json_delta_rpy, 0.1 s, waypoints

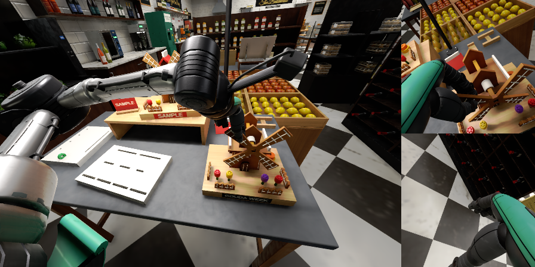R 278 -487 293, 1 0 -100, 78 -62 1, 96, tips 15 -12 123, 21 106 124, 4 106 125, -13 107 122, -28 104 102. L 433 73 230, 11 -27 -95, -97 -25 -4, 1, tips 15 -37 124, 23 -54 125, 6 -54 125, -10 -43 56, -22 -41 51. Base. Head 25 30. Camera 155 38 451, 70 37 -62, 42 -91 -7

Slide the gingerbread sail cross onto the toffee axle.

{"right": {"position": {"x": -0.3, "y": -0.6, "z": -0.1}, "rotation": {"roll": -0.2, "pitch": 0.1, "yaw": 0.0}}, "left": {"position": {"x": 5.8, "y": 1.4, "z": 0.5}, "rotation": {"roll": 0.1, "pitch": 0.7, "yaw": 0.0}, "grip": 0.00, "thumb": {"thumb_x": 1.3, "thumb_y": -17.0, "thumb_z": -6.0}, "index": {"index_x": -0.9, "index_y": 8.6, "index_z": -2.9}, "middle": {"middle_x": -0.4, "middle_y": 7.1, "middle_z": -3.3}, "ring": {"ring_x": -0.5, "ring_y": 0.5, "ring_z": 0.4}, "little": {"little_x": 0.7, "little_y": 0.9, "little_z": 0.8}}, "base": {"forward": 0.2, "left": 0.4, "turn_left": 0.0}, "head": {"pan": -0.2, "tilt": 0.0}}
